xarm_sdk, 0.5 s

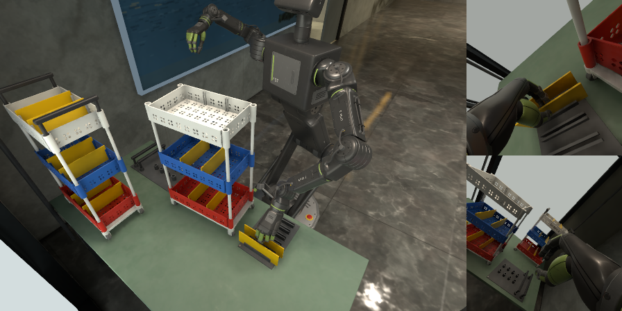R 273 -449 586, 36 17 -92, 83 39 39, 25, tips 15 27 124, 24 66 125, 6 67 125, -10 40 66, -22 39 60. L 453 317 69, 5 1 -100, -96 -29 -5, 10, tips 15 -34 124, 24 -59 125, 6 -59 125, -10 -40 66, -22 -39 60. Base. Camera 876 738 1002, -43 -63 -64, -81 58 -2
right.set_servo_cartesian([272.7, -448.6, 586.3, 156.8, 0.1, 115.3])
right.set_gripper_position(220)
right.move_thumb(15.0, 26.9, 124.2)
right.move_index(23.8, 66.5, 125.0)
right.move_middle(5.8, 67.0, 125.4)
right.move_ring(-9.8, 39.9, 66.1)
right.move_little(-21.5, 39.3, 59.6)
left.set_servo_cartesian([452.6, 316.6, 68.5, -177.1, -0.4, -73.3])
left.set_gripper_position(86)
left.move_thumb(14.9, -34.2, 124.2)
left.move_index(23.5, -59.2, 125.3)
left.move_middle(5.8, -58.6, 124.9)
left.move_ring(-9.9, -40.4, 66.1)
left.move_little(-21.5, -38.9, 59.8)
base.move(0.0, 0.0, 0.0)

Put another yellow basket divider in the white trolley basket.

right.set_servo_cartesian([272.6, -448.5, 586.4, 156.8, 0.0, 115.3])
right.set_gripper_position(221)
right.move_thumb(15.0, 26.3, 124.7)
right.move_ring(-9.8, 39.8, 66.1)
right.move_little(-21.7, 39.5, 59.0)
left.set_servo_cartesian([452.1, 316.9, 66.8, -177.1, -0.5, -73.3])
left.set_gripper_position(3)
left.move_thumb(15.0, -38.6, 124.3)
left.move_index(23.6, -51.5, 125.5)
left.move_middle(5.8, -51.4, 125.0)
left.move_ring(-10.0, -40.6, 65.3)
left.move_little(-21.1, -39.3, 59.4)
